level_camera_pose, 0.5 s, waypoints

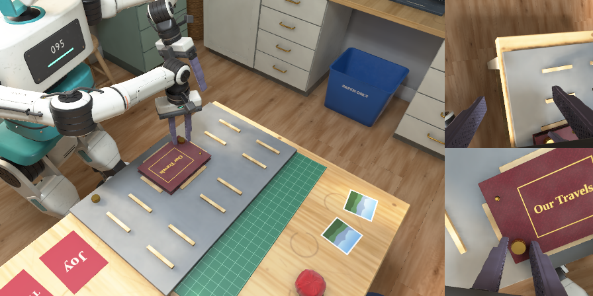R -107 823 810, 0 100 0, -94 0 -35, 34. L -83 739 982, 32 94 -12, 75 -33 -58, 104. Base. Camera 880, 2 73 68, 100 -3 0
R473706452500600500406500465034 L479685496532594488575467442104 B500500500

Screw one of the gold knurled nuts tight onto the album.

R473706453500600500497500400034
